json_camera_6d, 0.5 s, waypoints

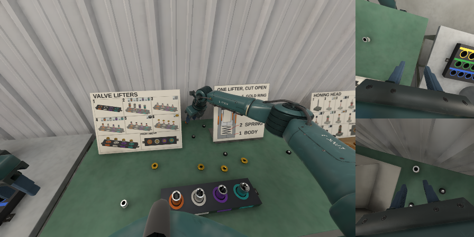R 78 4 707, -21 56 81, 82 -35 45, 42. L -409 189 307, 0 79 61, -99 7 -10, 50. Base. Head -7 38. Camera 511, 0 -79 -62
{"right": {"position": [0.078, 0.004, 0.707], "rotation": [-0.537, -0.752, 0.382, 0.818, -0.354, 0.454], "gripper": 0.042}, "left": {"position": [-0.409, 0.189, 0.307], "rotation": [0.120, 0.608, -0.785, -0.993, 0.073, -0.096], "gripper": 0.050}, "base": [0.000, 0.000, 0.000], "head": [-0.121, 0.663]}

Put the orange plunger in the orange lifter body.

{"right": {"position": [0.060, -0.021, 0.743], "rotation": [-0.546, -0.779, 0.308, 0.799, -0.374, 0.471], "gripper": 0.042}, "left": {"position": [-0.409, 0.189, 0.307], "rotation": [0.120, 0.607, -0.785, -0.993, 0.074, -0.095], "gripper": 0.050}, "base": [0.000, 0.000, 0.000], "head": [-0.122, 0.663]}
